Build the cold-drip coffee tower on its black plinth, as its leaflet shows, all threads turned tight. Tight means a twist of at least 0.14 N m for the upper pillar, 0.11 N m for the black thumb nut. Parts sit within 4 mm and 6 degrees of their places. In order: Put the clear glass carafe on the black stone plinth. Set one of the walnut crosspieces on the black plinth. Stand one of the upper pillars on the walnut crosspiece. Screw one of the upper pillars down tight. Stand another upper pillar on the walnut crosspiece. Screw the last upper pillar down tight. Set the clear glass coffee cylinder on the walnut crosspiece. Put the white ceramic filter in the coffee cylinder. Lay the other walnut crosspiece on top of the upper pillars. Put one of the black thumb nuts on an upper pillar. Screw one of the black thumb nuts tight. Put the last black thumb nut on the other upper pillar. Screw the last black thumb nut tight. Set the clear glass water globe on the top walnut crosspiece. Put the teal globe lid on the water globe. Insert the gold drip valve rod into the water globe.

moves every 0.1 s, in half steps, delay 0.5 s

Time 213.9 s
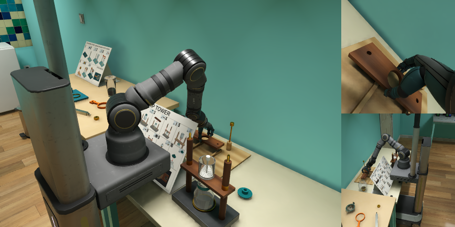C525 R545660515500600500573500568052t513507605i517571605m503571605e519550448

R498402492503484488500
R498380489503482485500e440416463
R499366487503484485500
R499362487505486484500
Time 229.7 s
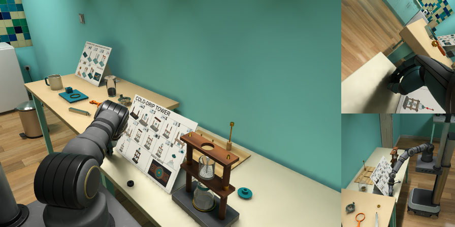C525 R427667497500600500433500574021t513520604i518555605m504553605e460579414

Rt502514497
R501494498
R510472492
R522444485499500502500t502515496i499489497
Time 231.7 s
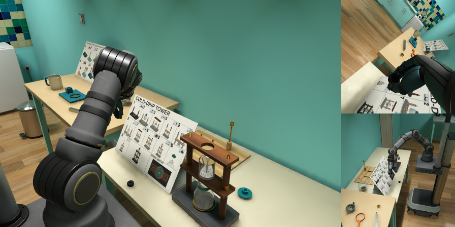C525 R448608482499600500433499574020t513521605i517555606m503553605e472536392

R613488419
R614496417
R614498417497500501500
R614500417
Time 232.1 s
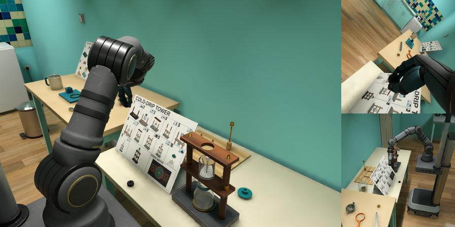C525 R459594474498600499433499574020t512521604i518554606m503554605e473529381

R614500417t502513497i499490497
R614502417499500502500t502512497i499491497
R615500415t502510498i499492498m500497499
R614500417
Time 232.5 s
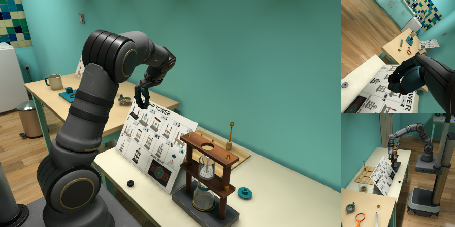C525 R479590459498600498433500574020t512521604i518554606m503554605e475525372

R611504418497500501500
R603510424
R579524442497500501500
R550536464
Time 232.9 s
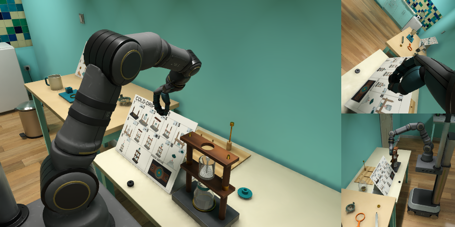C525 R498590446497600498433500574020t512521605i518554606m503554605e478524366

R525532483
hold
hold
hold
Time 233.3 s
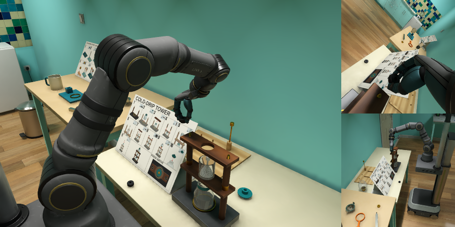C525 R515591433497600497433500574021t513520605i518554606m503554605e483526363

hold
R498500499
R497502498
R497504498
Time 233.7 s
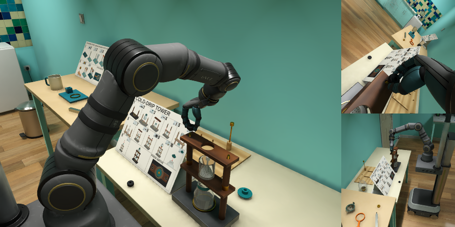C525 R520596430496600496433500574021t513520605i518554606m503554605e487528363

R497508498
R498512499
R500514500
R500514500
R500512500
R500510500
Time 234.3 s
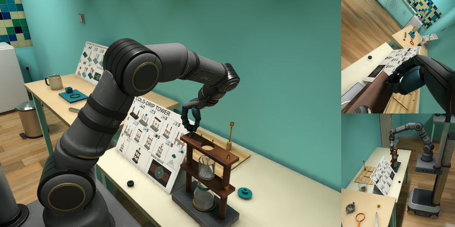C525 R519596429497600496433501574021t513520605i518554606m503554605e486528362

R500508500
R501508498
R501506498
R501506498
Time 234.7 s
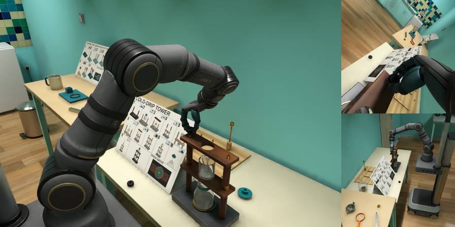C525 R519598429497600496433500574021t513520605i518554606m503554605e487528362

hold
Rt501512497i500492497
R501502498
Rt501513497i499491497
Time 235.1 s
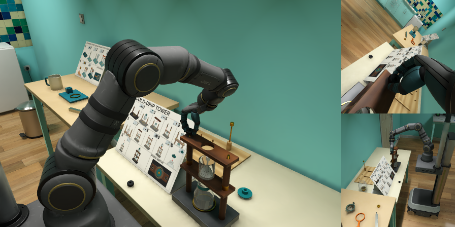C525 R519600429497600496433500574021t513520605i518554606m503554605e487528363

Rt501515496i499490497m501496499
Ri499489497
R500502500500524500500
R500502500500566500500
R500502500500606500500
R503502499498632499500
R504502498497638501500
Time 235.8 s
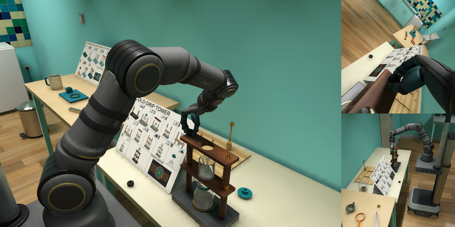C525 R519601429497600496433500574020t513521604i517554605m503554605e487528363

R504502498500636500500
R502502497500626500500
R502502497500608500500
R502502497500590500500
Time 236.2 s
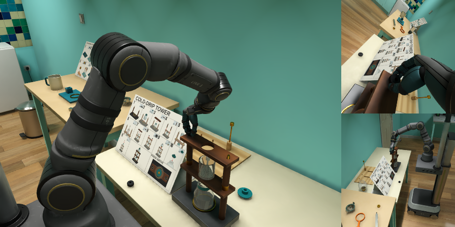C525 R519601430496600498464501593020t512521604i517553605m504553605e482524360

R502502497501578498500
R499502497501574498500t503514496m500495498
R499502497500574500500
R499502497500576500500
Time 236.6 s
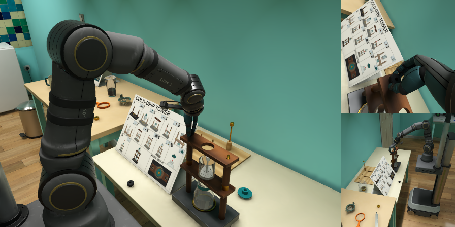C525 R519601430495600500529502596020t512521604i517553606m504554605e466518357

R501502498500578500500
R501502498499590497500
R502502497499610497500
R502502497499628497500
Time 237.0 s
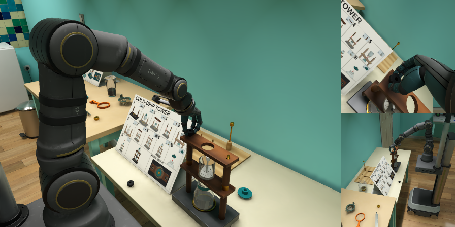C525 R519601430496600502574501568020t512522604i518554606m504554605e459517356

R501502498499640497500
R501502498497642498500
R499502497497644498500
R499502497497644501500
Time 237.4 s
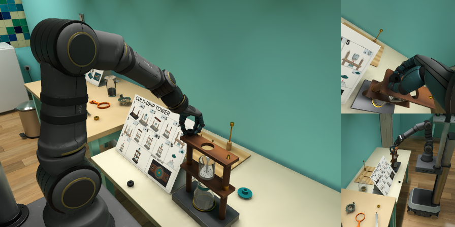C525 R519601430497600504596502528020t513522604i518555606m504555605e459517358

R498502499498644499500
R498502499497642501500
R498502499497642501500
R498502499497614501500e549564546
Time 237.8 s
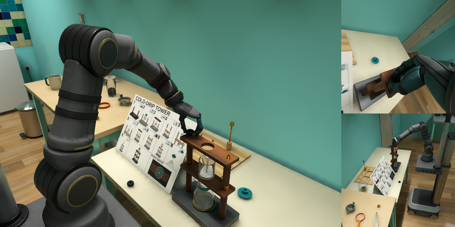C525 R520601429501600505589501454020t513521604i517554606m504554605e466521369

R498502499497572501500
hold
hold
hold
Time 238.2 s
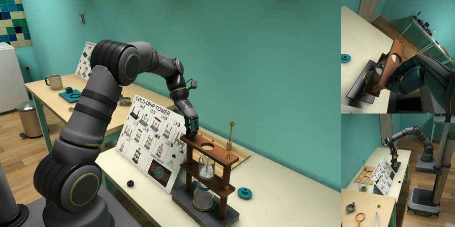C525 R520601429504600502529501404020t513521604i517554606m504554605e474531383

hold
R500502500502498501500t501510498i500492498m500497499
Rt500503500i500498500m500499500
R500502500500496500500t500499500i500501500m500501500
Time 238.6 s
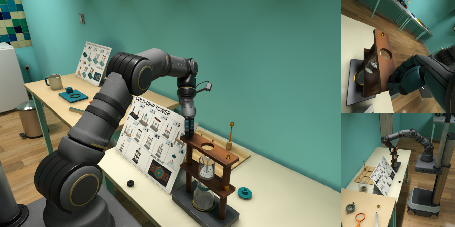C525 R520601429505600499489500401020t513521604i517554606m504554605e480538389

R500502500500488500500t500499500i500501500m500502500
R500502500501450503500t500498500i500502500m500502500
R500500500499406504500t500498500i500502500m500503500
R500498500499370504500t500494500i499508499m500507500
R500498500499354504500t500495500i500508499m500507500
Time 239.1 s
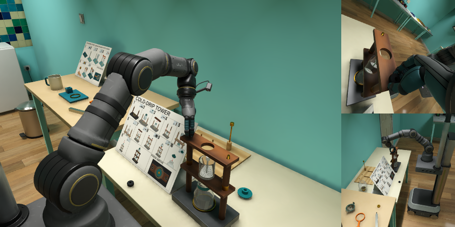C525 R520601429505600500488500401020t513521604i518554606m504554605e480538389

R500498500498350503500t499498500i500506499
R501498498496350502500i500502500
R501498498496350502500
R501498498497352501500
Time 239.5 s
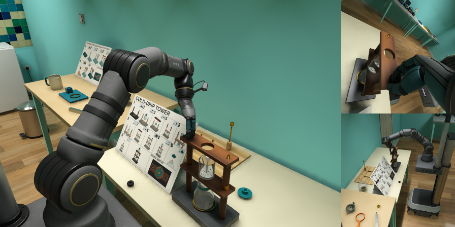C525 R520602429504600501511501401025t513518605i518557606m503556605e478535387

R498500499500352500500
R498500499500354500500
R500500500503374499500
R502498501503400499500
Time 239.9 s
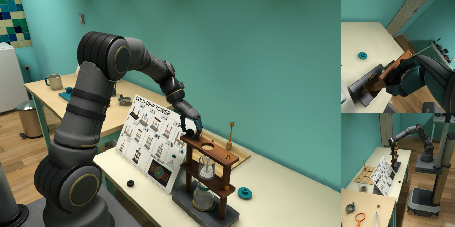C525 R519601429501600502574501432036t513514605i518564605m503563605e469524375

R504496501504420498500
R504496501501428498500
R504498501501430498500
R504498501501428498500
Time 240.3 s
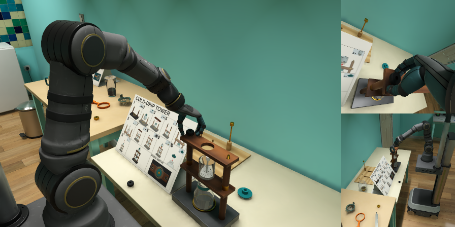C525 R519602429498600500598502520036t513515605i517564605m503563605e461518361

R503498502503426499500
R502498504503426499500
R501498506503410499500
R502498504503388499500
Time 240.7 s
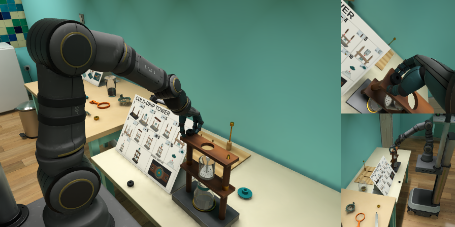C525 R519601429499600500575501566036t513515605i517564605m503563605e459517356

R501498503503366499500e597530516
R502498501503354499500
R501498498503350499500
R502500497502350501500
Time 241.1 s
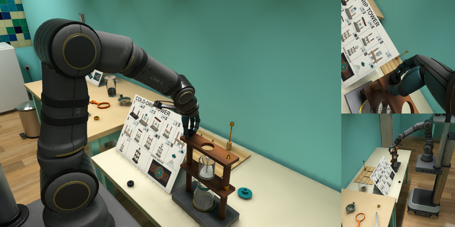C525 R519601429499600499547501588036t513515605i517564605m503563605e462517356

R502500497502350501500
R501500498500350500500
R501500498500352500500
R499500497500352500500
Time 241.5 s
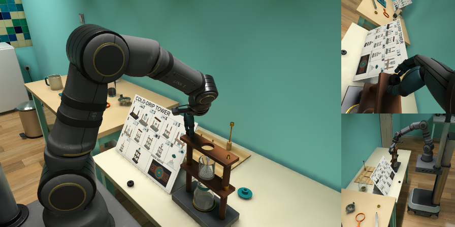C525 R519601430500600500476500597036t513515605i517564605m503563605e475521359

R499500497500382500500
R499498497500426500500
hold
hold
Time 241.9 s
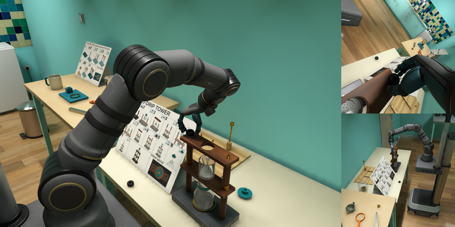C525 R519601430500600501411499546036t513515605i517564605m503563605e492533366

hold
hold
R502500501498502499500t500504500i500497500m500497500
R502500501497504498500t500506500i500495500m500495500
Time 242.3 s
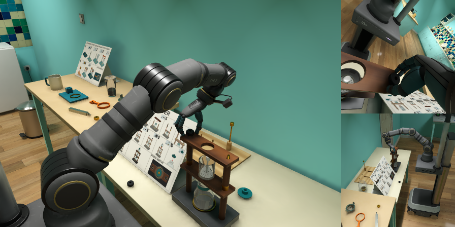C525 R519601429499600501402500478036t513515605i517564605m503563605e497543377

Ri500495500
R503498499498506499500t500505500i500495500m500495500
R501498498500506500500t500505499i500497499m500499499
R501498498500506500500t501515496i500491498m500496499
R500500500500506500500t502518494i500489497m500495498
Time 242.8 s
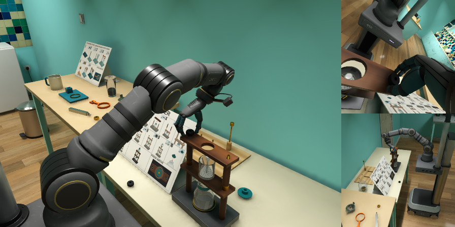C525 R519601429500600501403500474035t513516605i517563605m503563605e497544377

R500498500500512500500t502519494i500489497
R498498499500548500500t502517495
R498498499500592500500i499488497m500496499
R498498499500626500500t503515496i499490498m500497500
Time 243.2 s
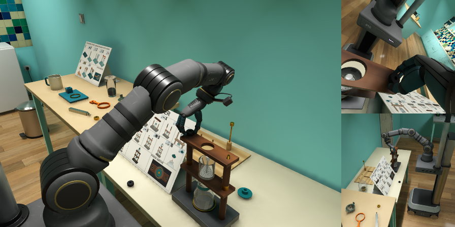C525 R519601430500600499403500477023t512521605i517558605m503557605e497544378

R498498499502640501500t503512497i499492498m500499500
R500498500502646501500t503509497i500495498m500501500
R500498500501646498500t502507498i500497499
R500498500500648500500t502505499i500498500m500502501
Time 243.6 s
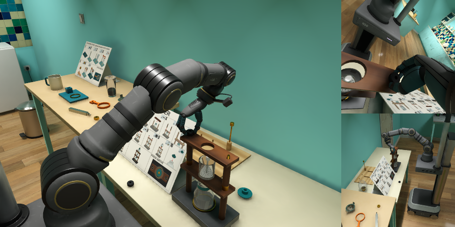C525 R520601430500600499401500485019t512524604i518556605m503555604e497543376

R500498500501646498500t502506499m500501501
R500498500501646498500t502509498i499496499m500499500
R501498498501642498500t502509498i499497499
R501498498501624498500t502507499i500498499m500500499
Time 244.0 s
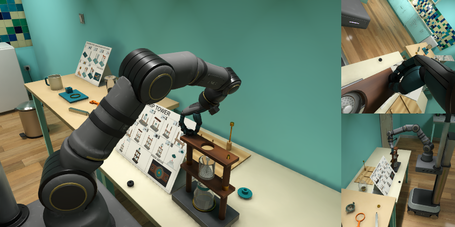C525 R519601430500600499416500555020t512522604i518556605m503554604e491531365

R501498498501604498500t503506499m500501500
R500498500501586498500
R499498502501576498500t502507499i499495499m500499500
R499498502501572498500t502508498i499494499
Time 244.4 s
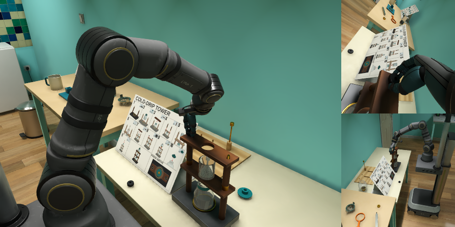C525 R520601430500600499483501599021t512521604i518556605m503555605e474521358

R501498503501572498500t502508498
R501498503500572500500i500493498m500498499
R501498503500576500500t502506499i500494499m500498500
R503498502499596497500t502505499i500495499
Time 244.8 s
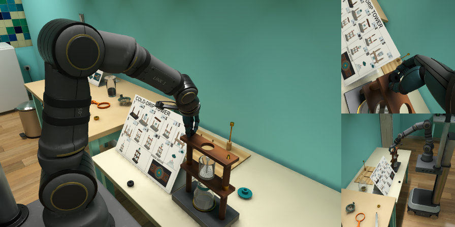C525 R520601429500600499546501589021t513523604i518557605m503556605e462517356

R503496502499618497500
R503496502499636494500t503504499m500499500
R503496502499644494500t502503500i500496500
R502496501498646496500t502503500i500497500
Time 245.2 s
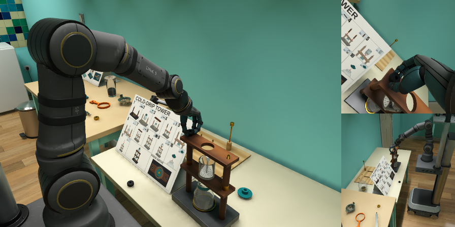C525 R519601429499600499577501563020t512524604i517557605m503556605e459517356

R502498501498646496500t502503500i500498500m500501500
R501498498498648499500t502503499i500499499
R500498500498648499500t502503499
R501498498497648501500
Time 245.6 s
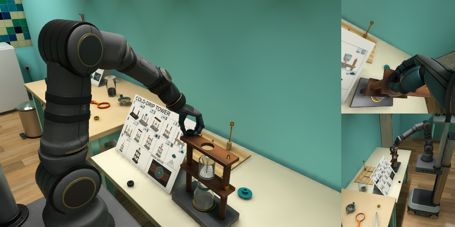C525 R519601429498600500600502509020t512523604i518557605m503555605e462518362

R498500499497638501500t501502500i500499500
R498500499497600501500t502506499i500497500m501499500
Rt502508498i499495499m501498499
hold
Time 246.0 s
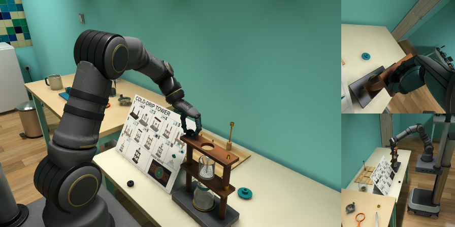C525 R519601429500600501581500441022t512521605i518556606m503556605e471525377

R501498498499506502500t501505499i500496499m500498500
R501498498i500497499m500499500
Rt501506499i500496499
Rt501506499
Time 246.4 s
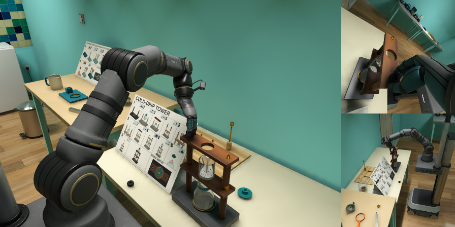C525 R519601429501600500513500401022t512521605i518557605m503556605e479537388

Rt500503500i500498500
R501498498500498500500t500499500i500500501m500500501
R501498498500472500500i500501500m500501500
R501500498502428501500t500498500i500502500m500502500
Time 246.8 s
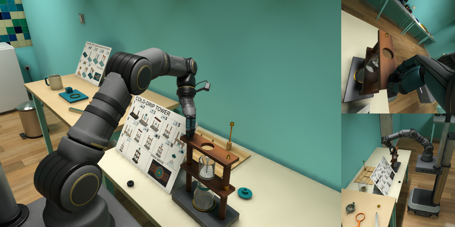C525 R519601429500600499498499400021t513522604i518557605m504556605e480538389

R499500497502388501500t500498500i500503500m500503500e460438448
R499498497502364501500t500497500i500503500m500504500
R502498497501356498500t500495500i500505500m500506500
R501498498501352498500
R501498498500352500500
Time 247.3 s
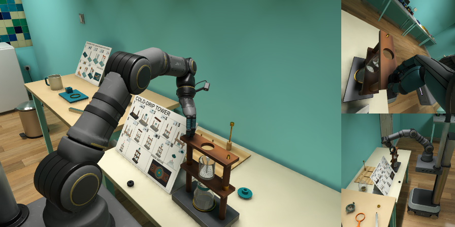C525 R519601429500600499505499400023t513521605i518558606m504556606e479538389

R498498499500352500500
R501500498500356500500
R498500499500360500500
R500500500500370500500
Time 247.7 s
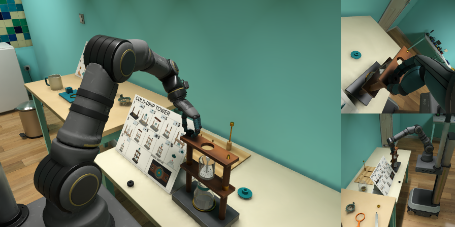C525 R520601429500600500563500423030t513518605i518561606m504560605e473527379

R500498500501392498500
R504498501503412499500
R504498501503424499500
R506498502501428498500
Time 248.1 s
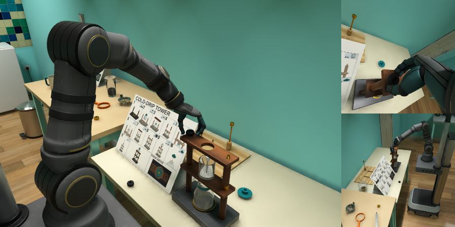C525 R520601429499600500600501505036t513515605i518564606m504563605e463519364

R504498501501426498500
R503498502501424498500
R502498504503422499500
R502498504503412499500
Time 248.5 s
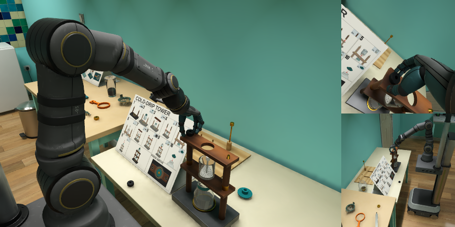C525 R519601429499600499582501557036t513515605i518564606m504563605e458517356

R499498504503392499500
R501498503502372501500
R501498503502358501500
R503498499502354501500
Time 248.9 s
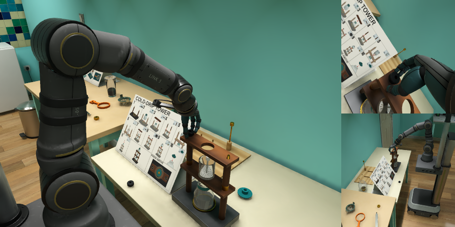C525 R519601429500600499549501587036t513515605i518564606m504563605e460517356

R501500498502352501500
R499500497502354501500
R499502497500354500500
R499500497500354500500
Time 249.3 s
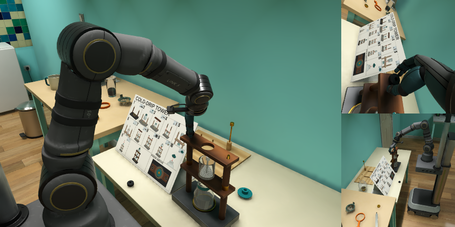C525 R519601429500600499490501599036t513515605i518564606m504563605e469519358

R502500497500354500500
R502498497500372500500
R501498498500414500500
hold
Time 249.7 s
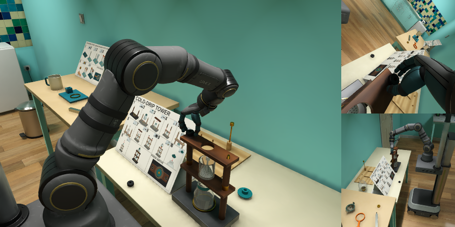C525 R519601430500600500426500567036t513515605i518564606m504563605e486528364

hold
hold
hold
R500500500498502499500t500503500i500497500m500498500
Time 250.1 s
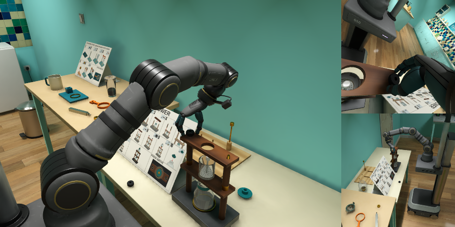C525 R519601429500600501401500485036t513515605i518564606m504563605e495541375

Rt500507500i500493500m500495500
R502500501497504501500m500495500
R502500501499506502500i500495500m500495500
Rt501508498i500493498m500497499
R500498500500506500500t501514496i499490497m500496498
